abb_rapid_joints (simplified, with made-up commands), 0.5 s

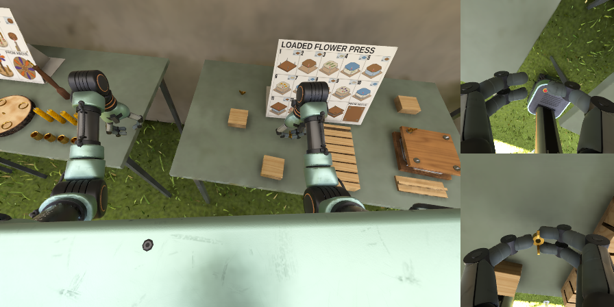R joints 18 3 92 3 -110 86, 508 -255 40, 0 0 -100, 7 -100 0, 5, tips 0 -13 129, 12 10 130, -12 9 130. L joints 25 21 83 20 -109 108, 533 377 73, 0 0 -100, 35 -94 0, 24, tips 0 21 130, 12 -20 131, -12 -20 131. Torso joints 742. Base. Camera 117 -1 683, 45 -1 -89, -3 -100 0
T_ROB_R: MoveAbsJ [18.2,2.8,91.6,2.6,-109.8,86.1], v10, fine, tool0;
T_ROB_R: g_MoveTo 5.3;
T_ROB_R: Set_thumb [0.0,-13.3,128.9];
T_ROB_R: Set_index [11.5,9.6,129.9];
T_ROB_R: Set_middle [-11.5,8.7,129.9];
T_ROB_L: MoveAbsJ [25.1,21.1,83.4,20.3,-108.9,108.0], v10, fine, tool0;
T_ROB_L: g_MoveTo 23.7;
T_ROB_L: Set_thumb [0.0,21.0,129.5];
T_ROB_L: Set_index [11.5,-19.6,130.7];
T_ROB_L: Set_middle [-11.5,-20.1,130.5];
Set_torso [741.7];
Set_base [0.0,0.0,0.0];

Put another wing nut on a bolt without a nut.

T_ROB_R: MoveAbsJ [13.6,9.5,98.6,10.0,-112.0,33.6], v100, fine, tool0;
T_ROB_R: g_MoveTo 0.0;
T_ROB_R: Set_thumb [0.0,-8.3,126.9];
T_ROB_R: Set_index [11.5,7.1,128.7];
T_ROB_R: Set_middle [-11.5,5.0,128.1];
T_ROB_L: g_MoveTo 23.6;
T_ROB_L: Set_thumb [0.0,21.2,129.6];
T_ROB_L: Set_index [11.5,-19.7,130.8];
T_ROB_L: Set_middle [-11.5,-19.5,130.7];
Set_base [0.0,-0.1,0.0];
